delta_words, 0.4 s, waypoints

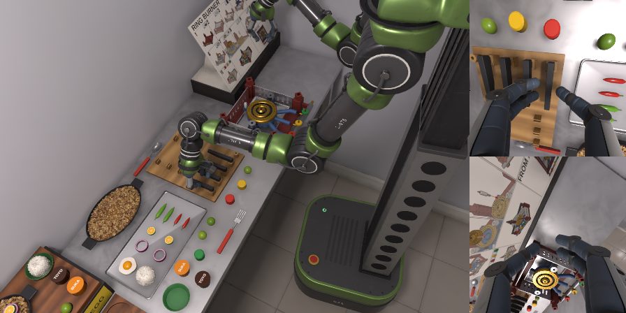R 23 939 1263, -2 100 1, 100 2 7, 25, tips 0 -21 145, 12 21 146, -12 21 147. L -212 1078 712, 10 99 11, -49 14 -86, 25, tips 0 21 145, 12 -21 147, -12 -21 146. Base. Camera 2011, -7 80 59, 100 9 0

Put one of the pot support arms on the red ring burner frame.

R right 0 tipaway 0 open 1t500500500i500500500m500501500 L down 12 near 2 ccw 1 open 1t500500500i500500500m500500500 B500500500
